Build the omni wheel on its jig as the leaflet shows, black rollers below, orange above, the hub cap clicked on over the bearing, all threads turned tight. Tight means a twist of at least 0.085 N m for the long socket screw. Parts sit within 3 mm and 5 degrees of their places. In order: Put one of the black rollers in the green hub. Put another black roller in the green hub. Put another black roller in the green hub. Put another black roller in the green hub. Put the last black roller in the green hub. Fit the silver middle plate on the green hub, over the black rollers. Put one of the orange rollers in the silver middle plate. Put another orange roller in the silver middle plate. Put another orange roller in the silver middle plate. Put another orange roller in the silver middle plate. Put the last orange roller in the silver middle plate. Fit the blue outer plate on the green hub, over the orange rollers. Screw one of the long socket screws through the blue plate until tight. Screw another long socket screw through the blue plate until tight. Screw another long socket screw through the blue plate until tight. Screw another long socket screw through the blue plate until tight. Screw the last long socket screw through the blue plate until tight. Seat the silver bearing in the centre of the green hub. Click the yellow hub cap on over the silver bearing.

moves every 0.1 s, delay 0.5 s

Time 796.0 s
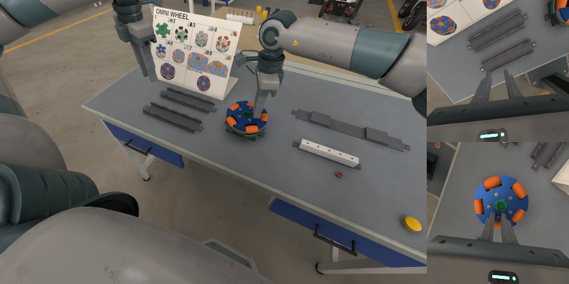C553 R537611363500600500497500600016e599541304 L445588385500600500572500430035e375536338

R501499498500430501500
R501499499500430501500
R500499499501430500500
R500499499501430500500
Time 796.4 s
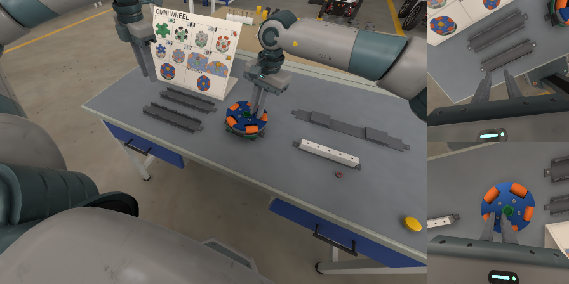C553 R537611363500600500424500565016e599543304 L445588385500600500572500430035e375536338

R500499499501429500500
R501499499500429500500
R501499499500430500500
R500499498500430500500
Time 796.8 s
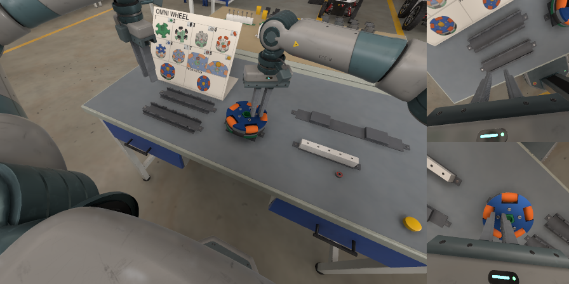C553 R537611363500600499401500488016e599544304 L445588385500600500572500430035e375536338

R500499498500430500500
R500499498500430500500
R501499499500430500500
R501499499500430500500
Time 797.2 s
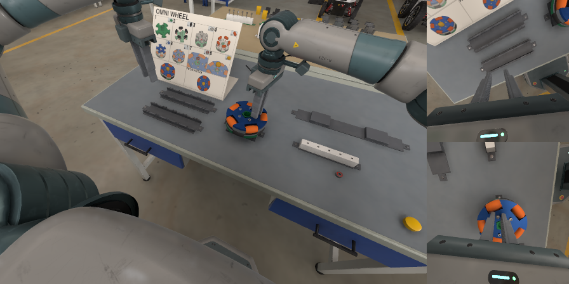C553 R537611363500600500442500418016e599545304 L445588385500600500572500430035e375536338

R500499499500430500500
R500499498500430500500
R500499498500429500500
R500499498501429500500
